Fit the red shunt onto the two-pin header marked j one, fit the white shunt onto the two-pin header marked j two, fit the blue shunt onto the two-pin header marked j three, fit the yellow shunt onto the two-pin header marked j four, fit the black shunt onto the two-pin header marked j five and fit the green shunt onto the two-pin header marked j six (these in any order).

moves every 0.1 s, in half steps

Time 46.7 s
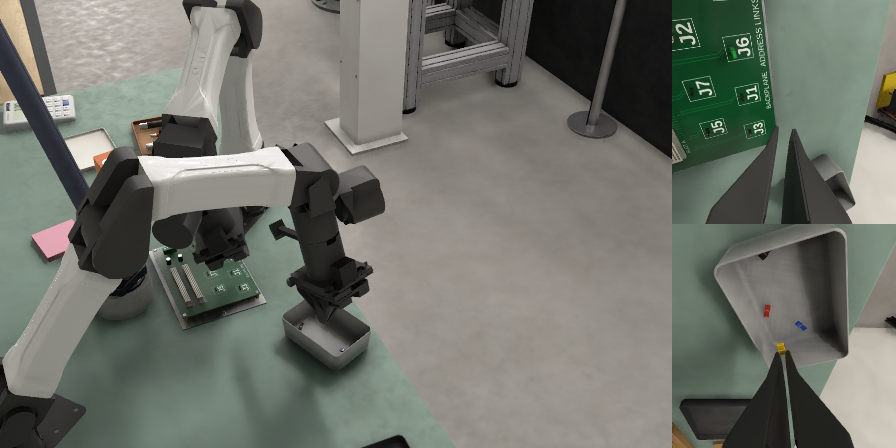C538 R493709461524596484570495571004 L458711493537593499592464514010

R459500538547452534500 L544474414524558433500
R455500537546450532500 L537470411526558433500
R450502534548448530500 L532470415525552437500
R449504530547450528500 L528476424522542446500
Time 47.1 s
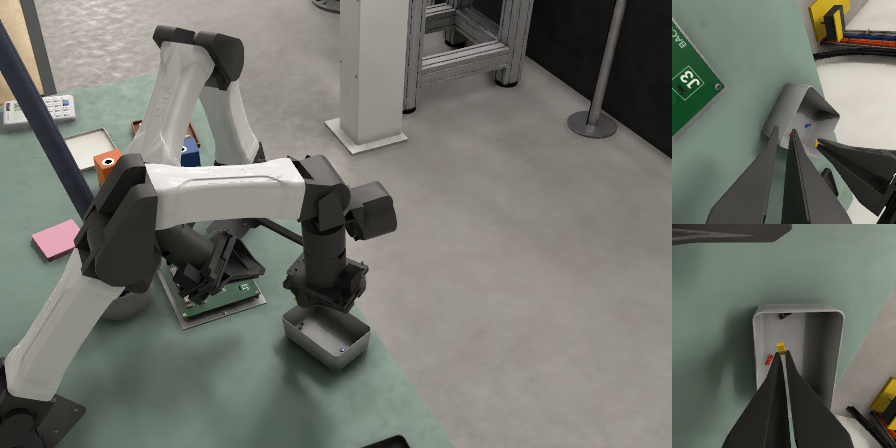C538 R485708469503598519546482587004 L466706478571570493567430476010

R458502522540460522500 L527490449516528463500
R469502515530472514500 L526504471510514479500
R483502508516486509500 L515508486
hold
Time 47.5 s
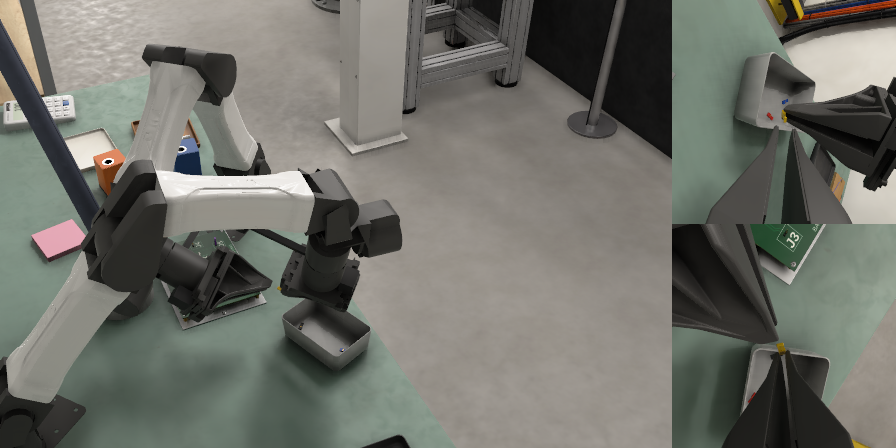C538 R480707473490592538529466589004 L470705471580559487551422464010

R493510497
L509506502
hold
R495508497501498504500 L509506502502498498500
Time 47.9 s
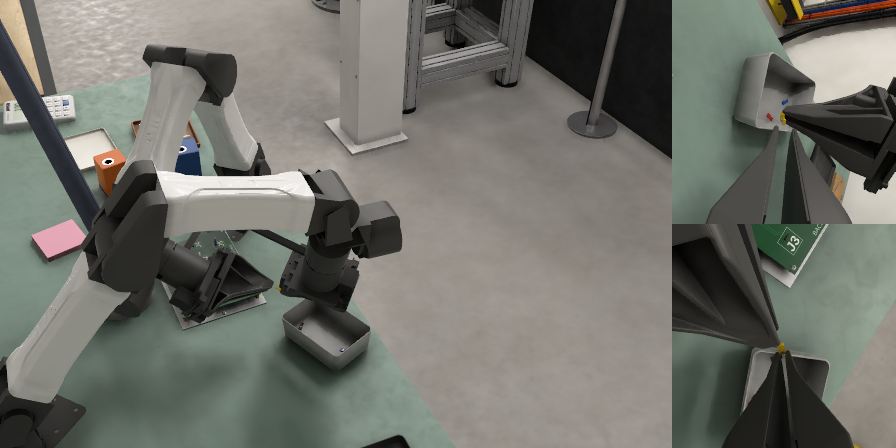C538 R479707473490592538529466589004 L471705471580559488551422464010

R496502501504494501500 L507506503496494501500
R495496505506492499500 L507506505491488504500
R495494507508492500500 L507506505493488506500
R497494505 L507506505497492505500
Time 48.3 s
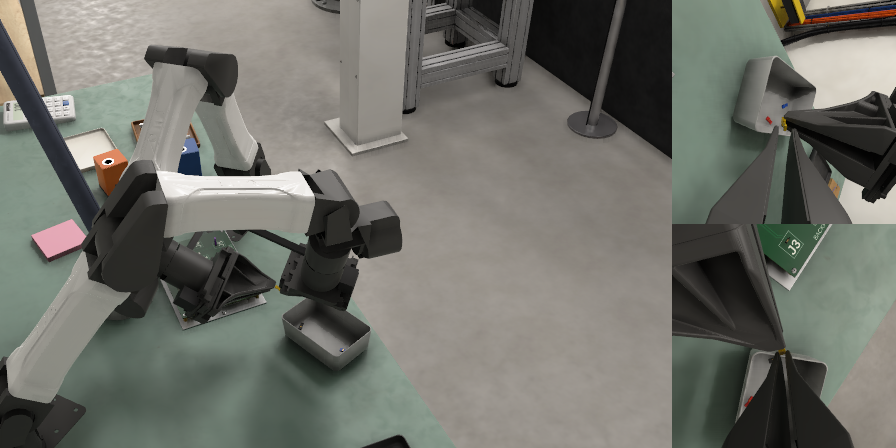C538 R479707473489591540526464590004 L471706471580559489554422469010

R495494507506496501500 L507502503503496503500
L506502501
L504500501
L502500500502500502500
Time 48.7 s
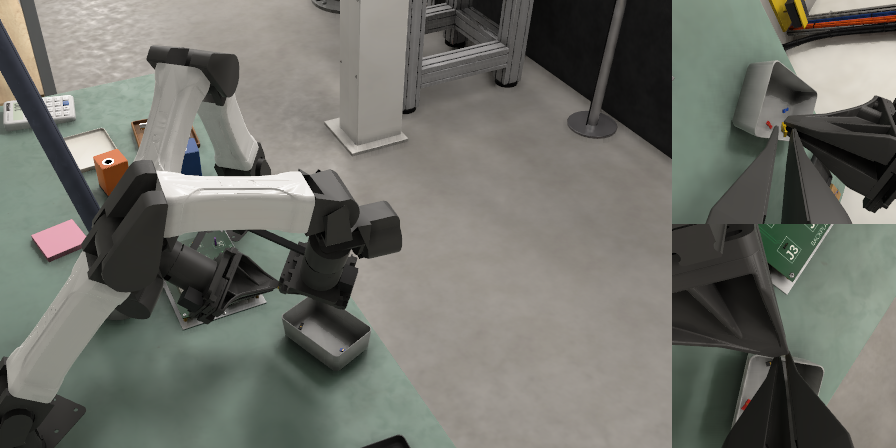C538 R478706474488590541525462589004 L472706472579560491555422469010

hold
hold
L500500500500500502497
R500498500500500500500 L498500498500500500500
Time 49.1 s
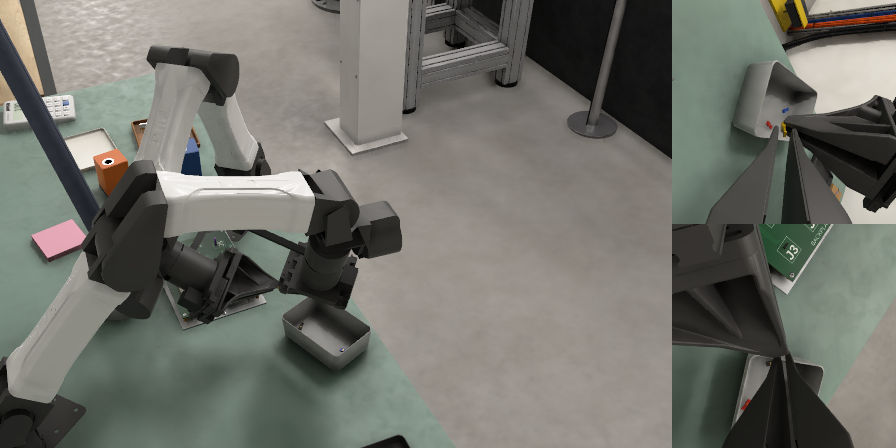C538 R478706474488590541525462589004 L472706472579560491555423469010

L500500500500500500497
hold
hold
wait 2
R500498500500500500510 L500500500500500500506
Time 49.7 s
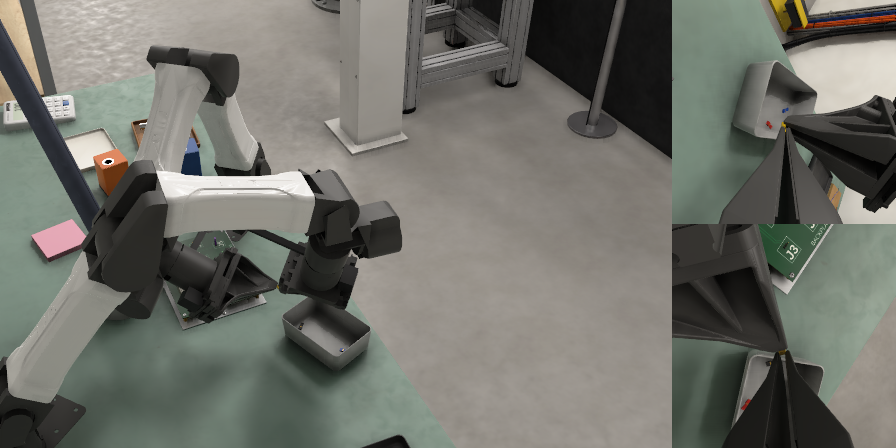C538 R478706474488590541525463589004 L472706472579560491555422469001

R500498500500500500507
hold
hold
hold
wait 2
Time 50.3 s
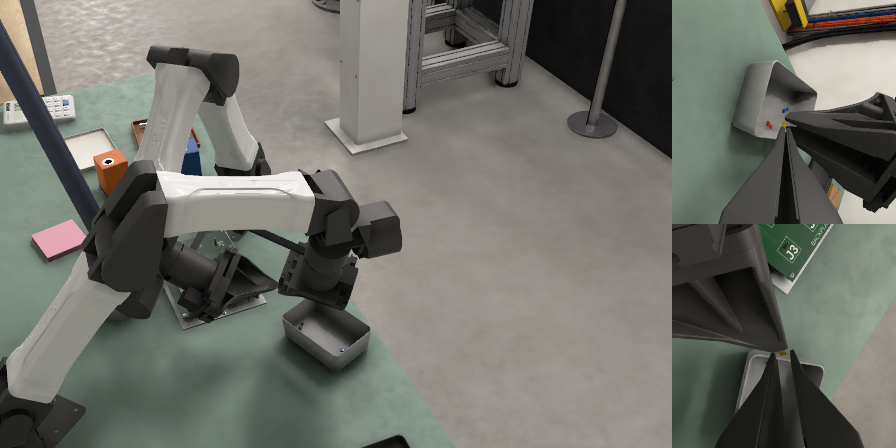C538 R478706474488590541525463589011 L472706472579560491555422469001

R504490491 L485494499
R507482484500496500500 L470488505499498504500
R504484481498478490500 L458486524493490514500
R501496479496456481500 L453494546485482526500
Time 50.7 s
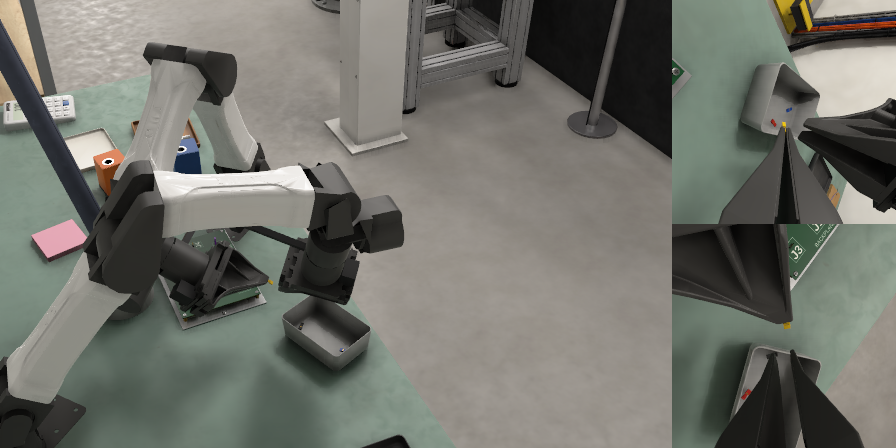C538 R478703471488591540516462591011 L467705474577564492560425473001

R500516471494428473500 L445504566476470540500
R499528469492408467500 L440514579470462550500
R504534472492394463500 L435520591472456556500
R509534475492390463500 L429522592474454557500
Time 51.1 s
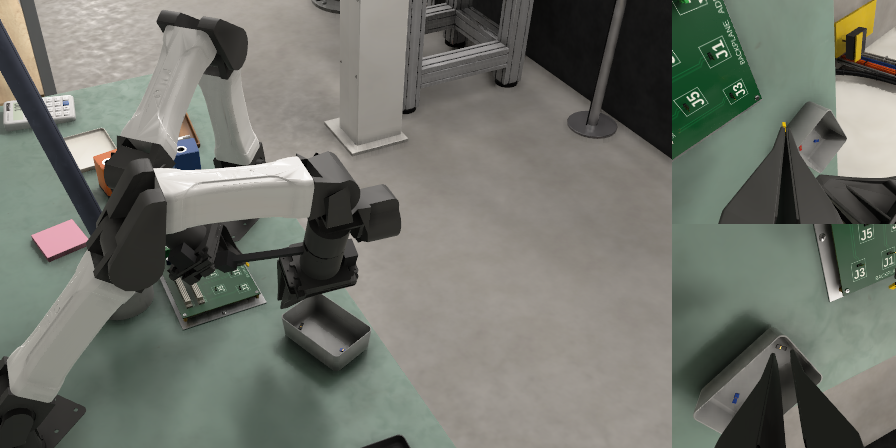C538 R479707466489595529455469584011 L456707488555583495583445502001

R517532478492388467500 L426520589480452558500
R524530480491388471500 L421518586485454559500
R532526487490390474500 L414514583489458558500
R537520493488388476500 L410512580492462555500
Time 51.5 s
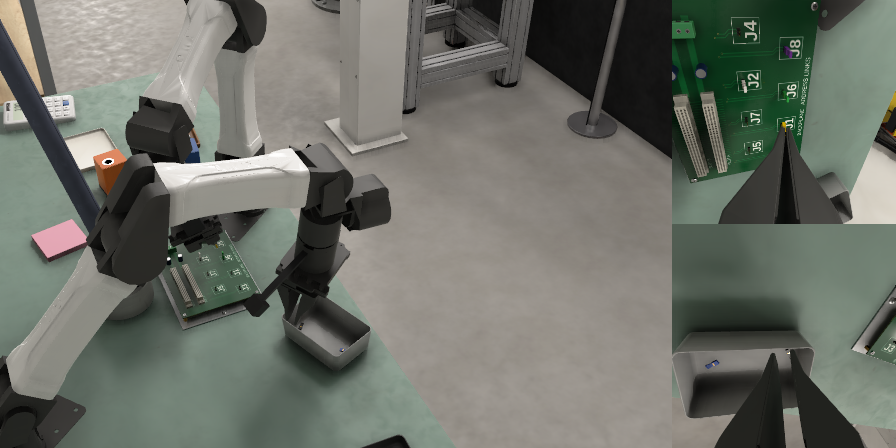C538 R483711462491598517406486532011 L441710504522597498592480533001

R539514501489388480500 L419516570499470548500
R537512508490392482500 L439524555502478536500
R529510512491412488500 L463530535503488522500
R519510510492440492500 L482528519
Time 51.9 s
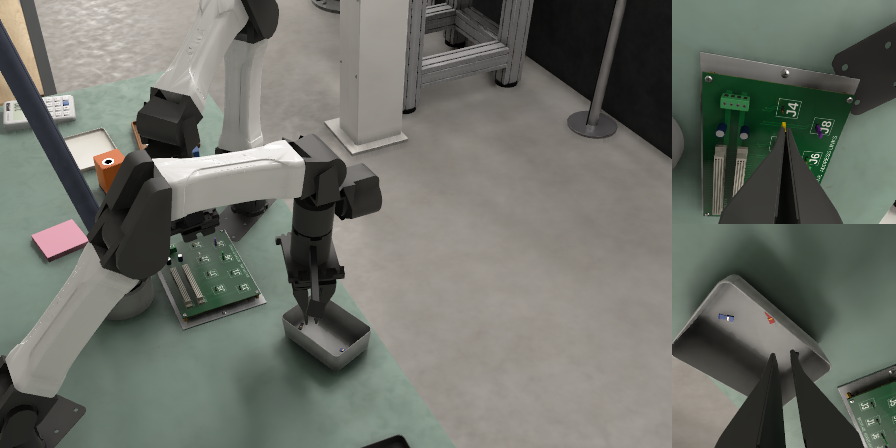C538 R490712463495600507404497471011 L431714512502600500589498545001

R510510506495466497500 L494520508
hold
hold
R498510500496498501500
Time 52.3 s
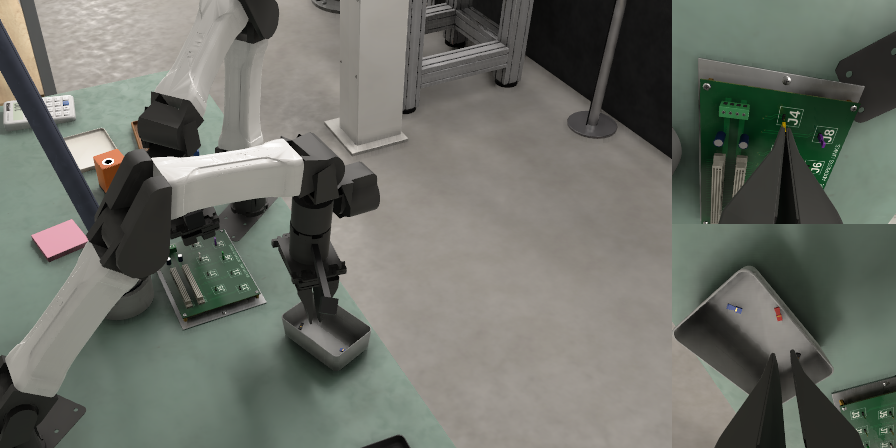C538 R491712464496600506407498462011 L431716513502600500589498545001

hold
hold
R503526495498504502500 L498500500
R506544490499508504500 L498500498500502500500
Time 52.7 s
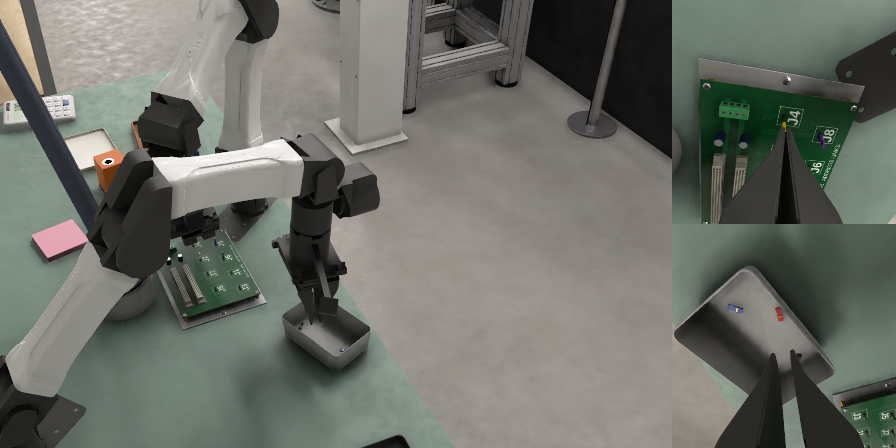C538 R491713464496600506407499463011 L431716513502600500589498545001

R506554492497508505500
R506552492497508505500
R505536493500506500500 L498500498
R500522492502504498500 L500500498
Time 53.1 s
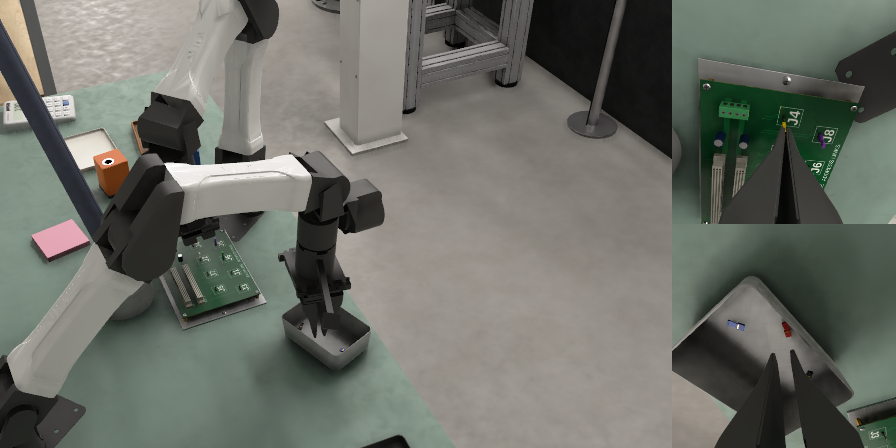C538 R492720463496600506406498466011 L431716513502600500589498545001

R494516493
R495506497
hold
L500500498500500500500
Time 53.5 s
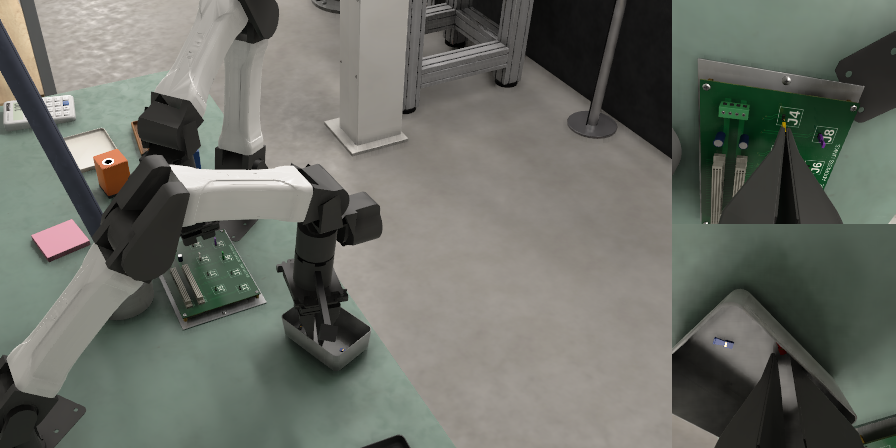C538 R491724463494600505406497467011 L431716513502600500589498545001

hold
R504484501
hold
R506482499503500493500 L498500498
R507482496 L498500500500502500500
R505486497
R504494499
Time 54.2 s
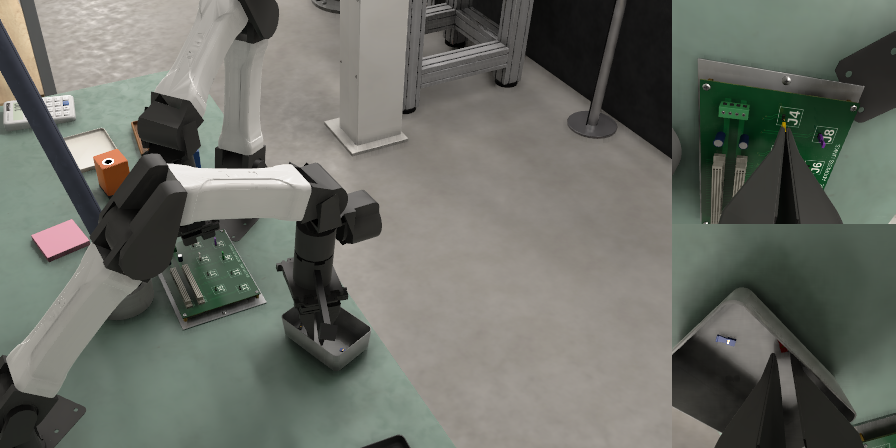C538 R491723462496600506406498466011 L431716513502600500590498544001

R500502500502500498500
R500508498500500500500 L500500500500500500500
R500506498
hold
hold
R500506498500500500497
R498504500 L498500500500502500500
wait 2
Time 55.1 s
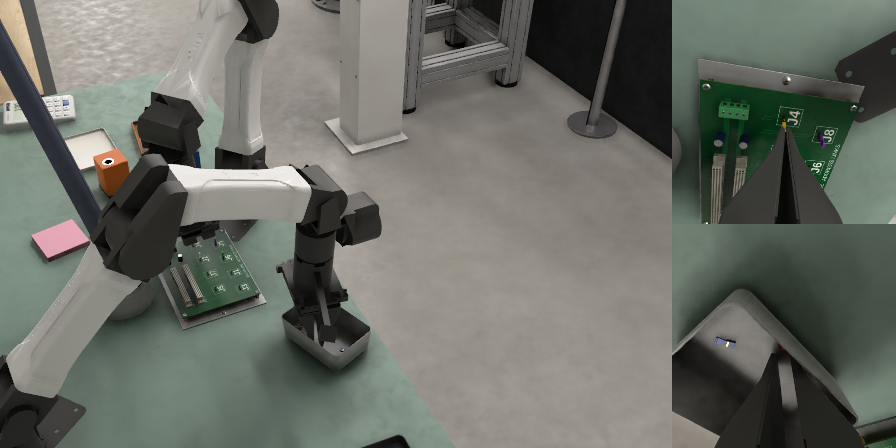C538 R491724463496600506406498466011 L431716513502600500590498544001

hold
R498504498500500502497 L500502500500500500500
hold
R498504500
